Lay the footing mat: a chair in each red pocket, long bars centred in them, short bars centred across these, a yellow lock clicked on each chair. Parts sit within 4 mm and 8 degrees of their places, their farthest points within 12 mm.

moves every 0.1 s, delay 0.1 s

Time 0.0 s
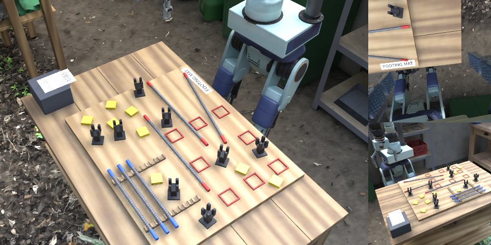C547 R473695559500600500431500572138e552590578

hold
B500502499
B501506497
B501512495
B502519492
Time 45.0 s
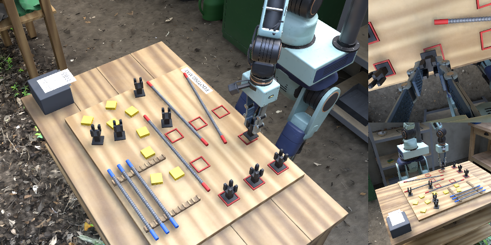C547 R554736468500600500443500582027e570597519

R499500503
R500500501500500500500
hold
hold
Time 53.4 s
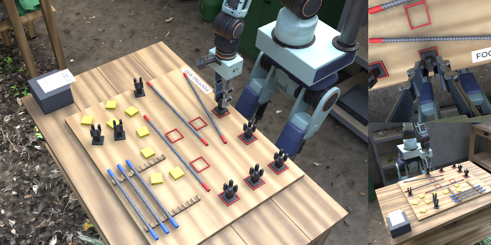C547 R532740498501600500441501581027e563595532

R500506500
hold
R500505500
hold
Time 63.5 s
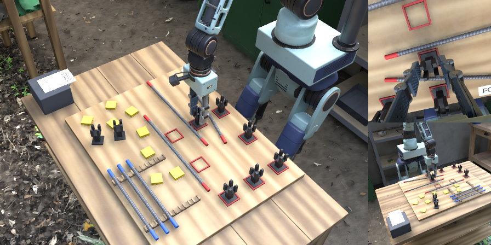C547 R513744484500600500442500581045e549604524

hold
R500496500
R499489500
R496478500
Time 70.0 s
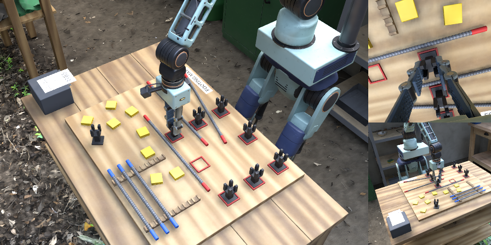C547 R494743470500600500442500582027e539614517

hold
R500501500500499500517
hold
hold
hold
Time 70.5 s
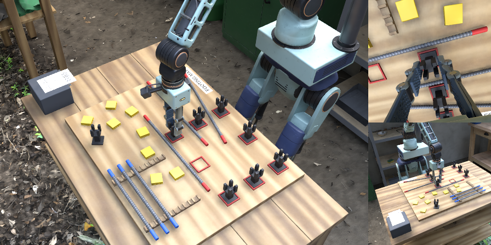C547 R494743470500600500442500581040e539615517

hold
hold
R500496500
R500489500
R497478500
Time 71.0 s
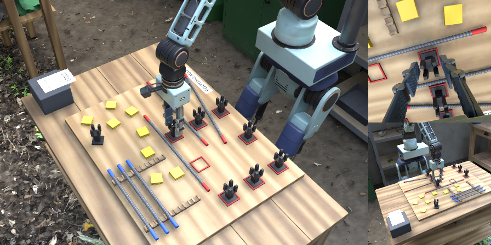C547 R494742470500600500442500581044e540614518

R492465499500501500500
R482461498499504501500
R469466498499508502500
R457479497499512503500
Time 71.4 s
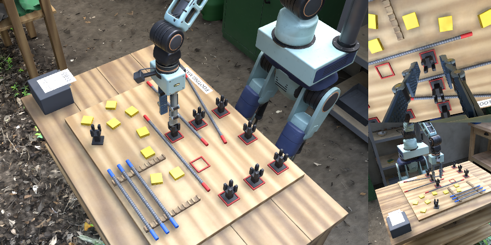C547 R488727469499600499445500584044e543610521

R450494495498515503500
R447505495498517504503
R446510496498518505500
R447511495498517506500
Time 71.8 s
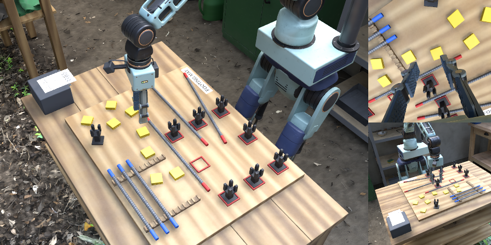C547 R466725467494600497466500594047e536617518

R449511495499516506500
R454511496499515506500
R459510496499513505500
R467507497500510504500
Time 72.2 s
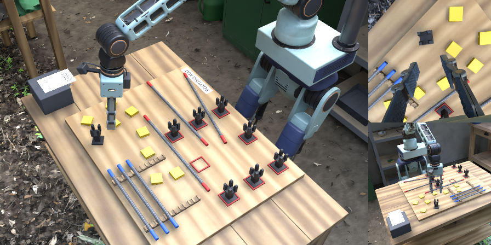C547 R445730465487599498489500599047e527632512

R472506497500507503500
R480505498500504502500
R487503499
R493501499
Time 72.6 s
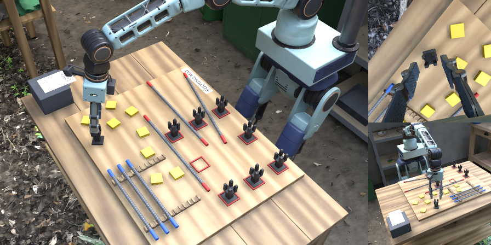C547 R434732464484599500498500600047e521646508

hold
hold
hold
R500513501
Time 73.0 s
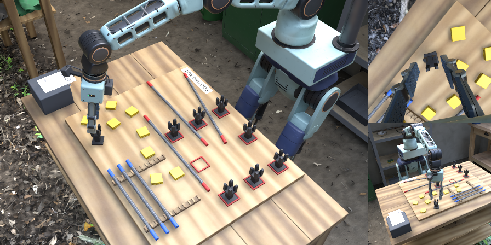C547 R433732464483599500498500600047e520649508

R500525501
R500527501
R500520500
R500510500499499501500
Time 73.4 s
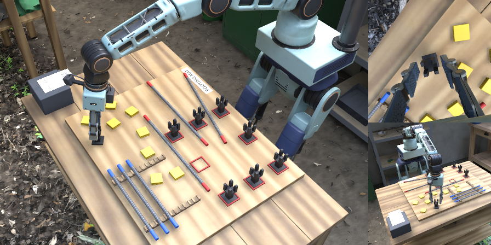C547 R433741464483599500498500600047e519652508

hold
R500499500500500500500
R501500500500500500460
R500501500500500500460
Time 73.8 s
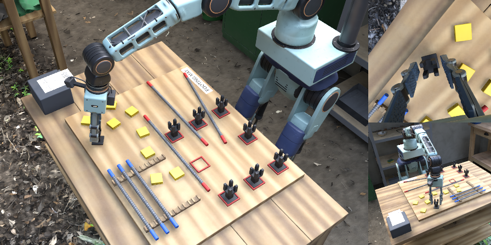C547 R433743464483599499498500600047e519652508

R500499500500500500460
R500500500500500500464
hold
hold
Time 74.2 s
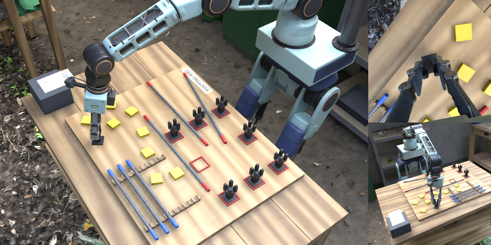C547 R433743464483598499498501600028e519652508

hold
R500499500
R500497500
R502494499
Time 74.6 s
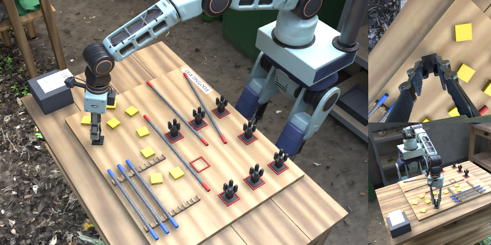C547 R433743464483598499498501600027e519651508

R507490498
R522489494500498500500
R536489489500494500500
R547491486501491500500
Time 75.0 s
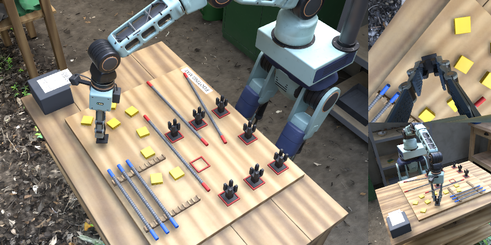C547 R440739462482598498495501600027e522645508

R551494485501489499500
R553496485500487499500e523466503
R553497485500487499500e522469504
R553497485500487499500
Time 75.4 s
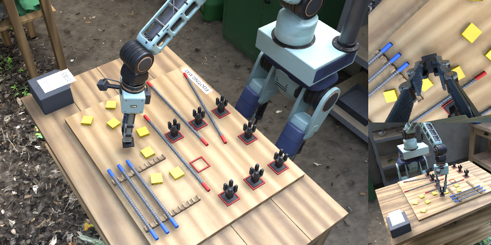C547 R462736456482598495478501598027e533627508

R554497484500487499500
R554497484500487499500
R551497485501488499500
R550497485501488499500
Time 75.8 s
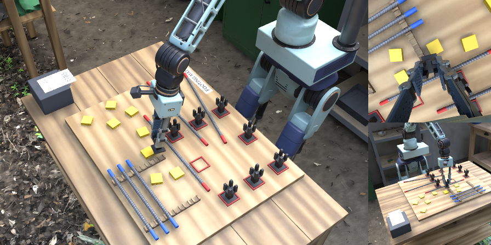C547 R485735450484598492459501591027e544616509

R548498485500488499500
R544499487500490499500
R537500489500492499500
R529502491500495500500
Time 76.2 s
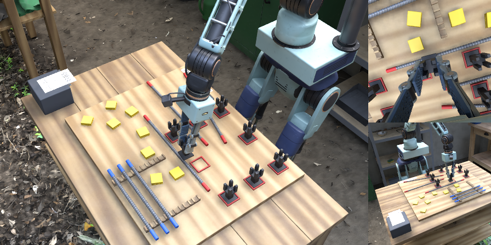C547 R506734444485598490445500584027e553610508

R523504494500498500500
R514504496500499499500
R507504498
R502503499
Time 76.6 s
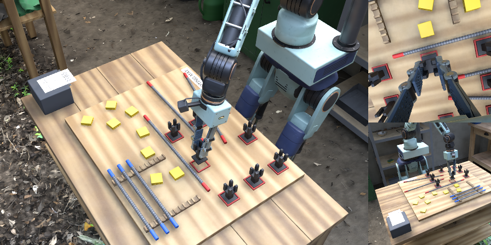C547 R514735442486598490442500581027e557608507

hold
R500500500
hold
R500501500
R500507500
R499513500
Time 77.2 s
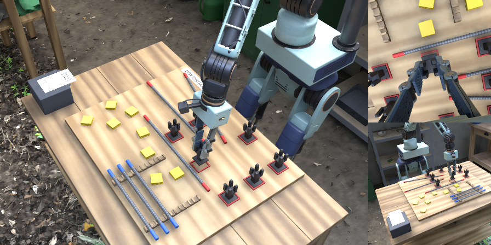C547 R515736442487599490442501581027e556609506

R499515500
R500511500
R500508500500500501500
R500506500
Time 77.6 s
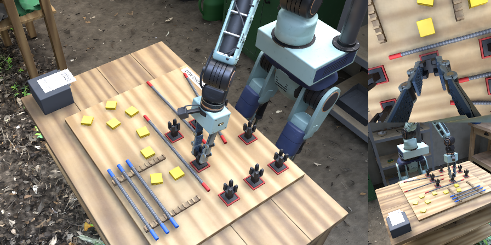C547 R514742442487599490442501581027e555611504

hold
hold
R500502500500500500517
hold
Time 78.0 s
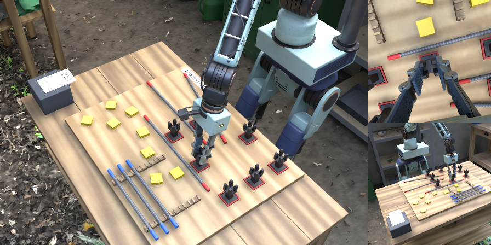C547 R514743442486598489442500581027e555612503

R500501500
hold
hold
hold
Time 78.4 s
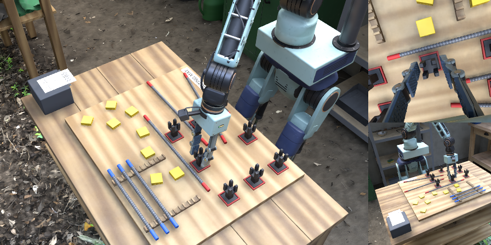C547 R514743442486598489442500581044e555612503

R500496500
R500490500
R500478502
R500464504
R500458510500497499500
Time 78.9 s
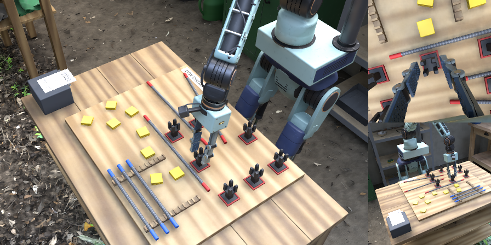C547 R514739442486598489442500581044e556609505

R500462519501492499500
R499475527502487498500
R499491532502484498500
R499504534502482498500
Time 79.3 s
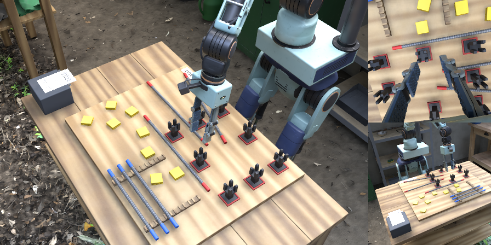C547 R514723450488599489433500574044e560601517

R499509535502482498500
R500509535502482498500
R500509536502481499500
R499509535503481499500
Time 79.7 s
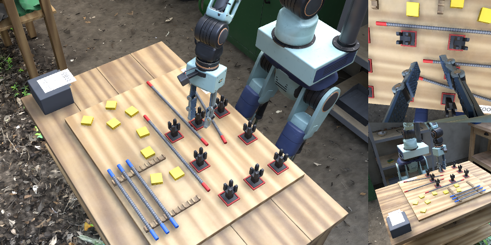C547 R514725465494599489416501554044e558599526

R499510535503482499500
R499510535503482499483
R499509535503482499500
R500509535503481499500
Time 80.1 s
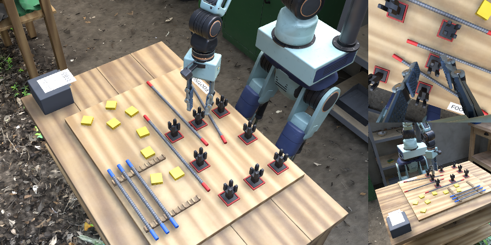C547 R513730480497600491404500528044e556598534

R500509535503481499500
R499509535503482500500
R499509536503482500500
R499509534503482500500e496501517
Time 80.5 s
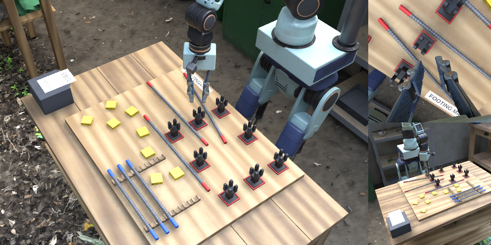C547 R512734496500600494400500500027e554598540

R499508533503482500500
R499509533502484500500
R499509530502486501500
R500509527502489501500
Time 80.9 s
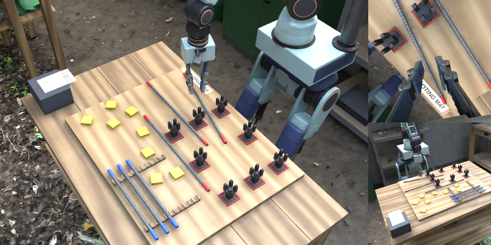C547 R511737511501600498404500474027e552598547

R500510523501493500500
R500510517501497500500
R499508508
R500505502
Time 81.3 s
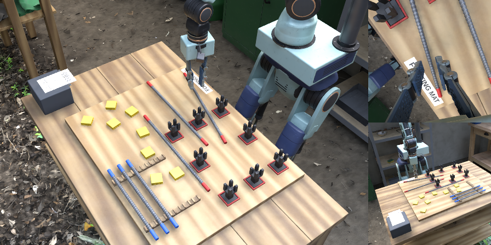C547 R511742521500600499407500463027e551599551

R500502501
hold
R500500500500500500500
hold
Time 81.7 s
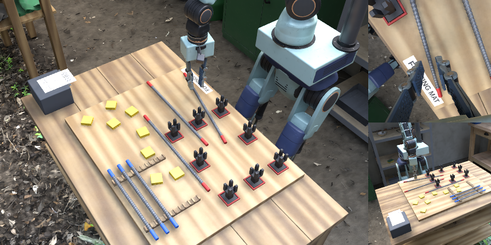C547 R511743521500600500407500463027e550600550

R500506500
R500515500
R500520500
R500518500
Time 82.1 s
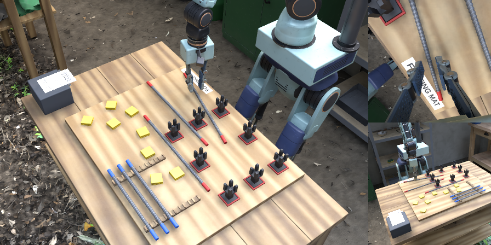C547 R511747521500600500407500462027e547601550

R500512500
hold
R500502500500500500490
R500502500500500500473
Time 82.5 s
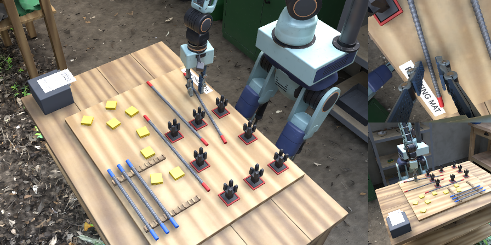C547 R511751521500600500407500463027e543604548

hold
hold
hold
hold
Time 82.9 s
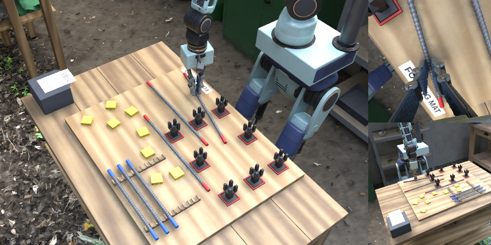C547 R511751521500600500407500463009e543604548

hold
R500500500
R500498500
R500493500
R501485499
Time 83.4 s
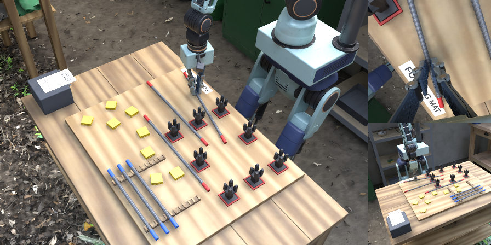C547 R511751521500600500407500463009e543604548

R503472496
R506460492
R514459482500497500500
R523466472500494499500
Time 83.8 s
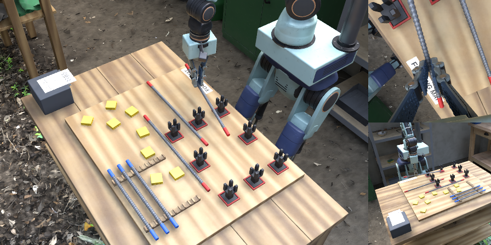C547 R513737519499600500407499462009e553598550

R529479463499493499500
R532491460499492499500
R533500459499492499500
R531503460499492499500
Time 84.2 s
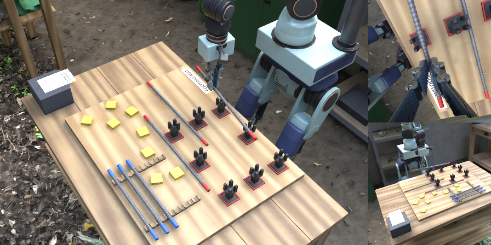C547 R526730503500600501412500452009e565593546

R529504464499493499500
R524503470499494500500
R519503476499496500500
R514502482499497499500
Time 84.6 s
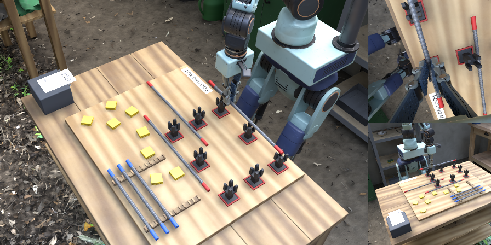C547 R539731489499600501418500443009e565594539

R510501487
R506500493
R503500497
hold
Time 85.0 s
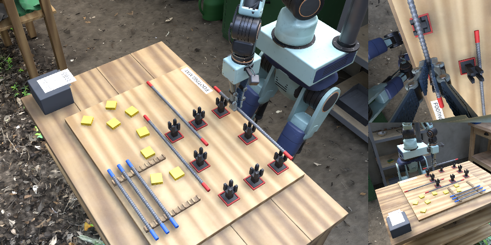C547 R542732484500600500419500442009e564594536

hold
R500505499499500500500
R501510499499499500500
R501513499
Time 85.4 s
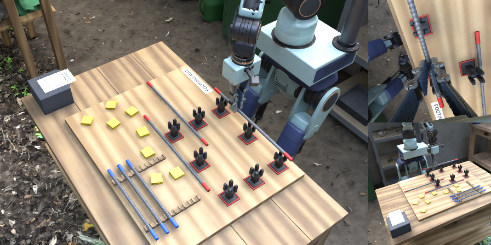C547 R543734484500600500419500442009e563595536

R500513499
R500512500
R500510500
R500508500
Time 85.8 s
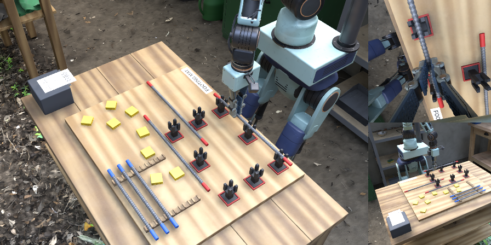C547 R543739484500600500419500441009e559597532

R500505500
hold
hold
hold
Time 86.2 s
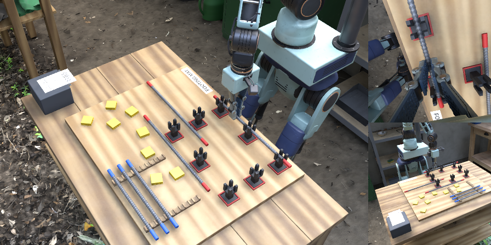C547 R543741484500600500419500441009e557598531

R500500500500500500517
hold
hold
hold
R500499500
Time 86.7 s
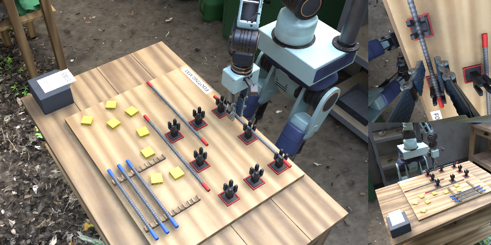C547 R543741484500600500419500441027e557598531

R500494500
R497486501
R487479507
R475476512
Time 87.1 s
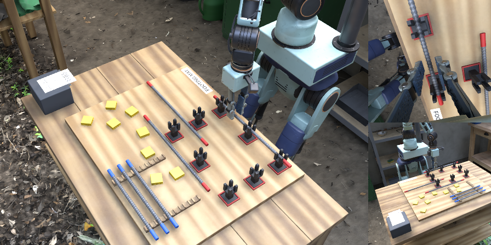C547 R542738484500600500419500441026e559597533

R463484518
R455494522
R451501524
R452505524
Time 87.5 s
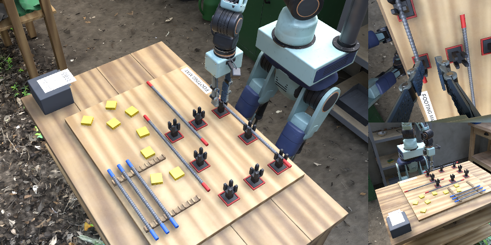C547 R527731491500600499419500441026e559596541

R451507524
R452507524
R452507524e473515514
R454508522e474517514
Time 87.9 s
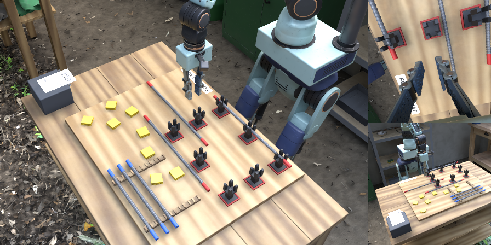C547 R506734501501600499419500441026e548601546

R461510519
R469511516
R477512511
R483513508501501500500
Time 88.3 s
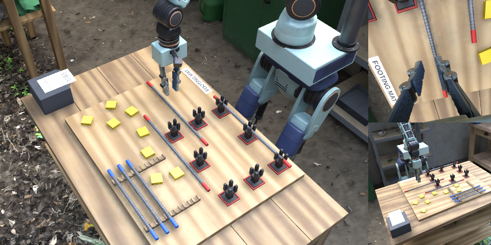C547 R488738509501600499419500441026e537608551

R491511504
R496508501500500501500
hold
hold
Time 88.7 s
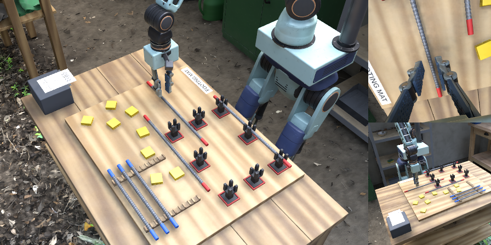C547 R483743511501600500419501442026e533612551

hold
hold
R501510500
R501520500
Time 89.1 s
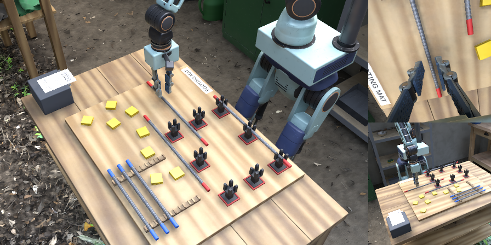C547 R483743512500600500419500442026e533612551

R500522499
R499515500
R500508500
hold
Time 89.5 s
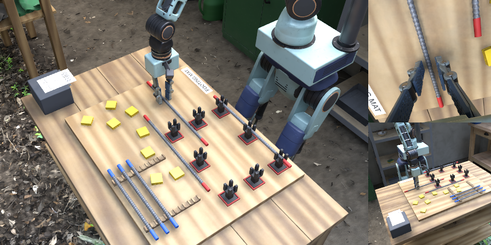C547 R483751511500600500419500442026e529616550

R501503500500500500490
R501503500500500500490
R500502500500500500475
hold
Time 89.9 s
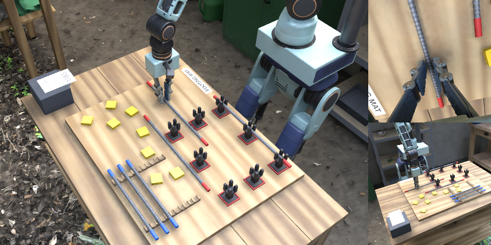C547 R483751512500600500419500442014e529616550

hold
hold
hold
hold
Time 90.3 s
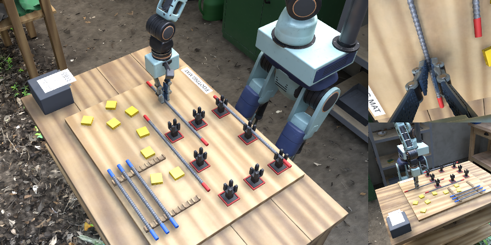C547 R483751511500600500419500442009e529616550

hold
R500500500
R500497500
R500492500
R501481499
R502468498
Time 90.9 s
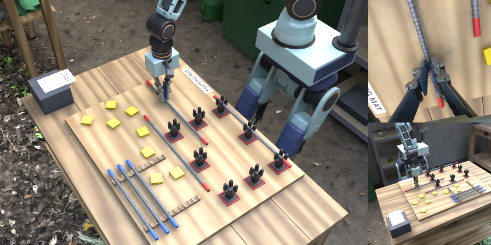C547 R483749511500600500419500442009e529615549

R505459495
R510456490
R516464483
R523478475
